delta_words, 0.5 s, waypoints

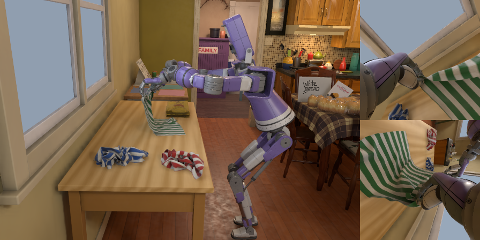R -173 418 2009, -77 64 -1, 18 20 -96, 0, tips 16 44 122, 21 57 125, 4 56 124, -12 52 122. L -201 393 1725, -41 91 -1, 91 41 1, 0, tips 15 -43 123, 21 -56 125, 4 -54 124, -12 -51 122. Base. Camera 1450, 1 30 95, 100 -2 0

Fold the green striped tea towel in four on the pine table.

R right 36 away 3 tipaway 0t501508497i499492497m500498499r500500500 L right 35 up 1 away 3 tipaway 0t502489496i499510496m500503499r500499500 B532501500
